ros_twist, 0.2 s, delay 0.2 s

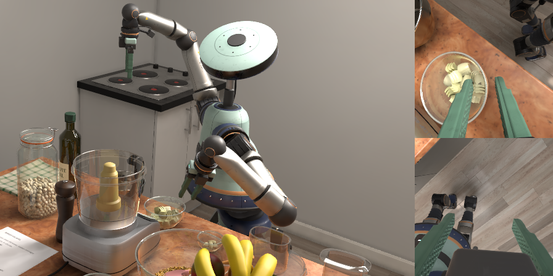R 382 -232 1310, 0 0 -100, 0 -100 0, 80. L 239 341 1069, 21 -41 -89, -97 0 -23, 30. Camera 601 1964 1901, -23 -91 -36, -97 21 8

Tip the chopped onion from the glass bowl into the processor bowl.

right_twist: {linear: {x: 0.000, y: 0.000, z: 0.000}, angular: {x: 0.00, y: 0.00, z: 0.00}}
right_gripper: {position: 0.080}
left_twist: {linear: {x: 0.012, y: 0.001, z: -0.073}, angular: {x: 0.00, y: 0.00, z: 0.00}}
left_gripper: {position: 0.030}
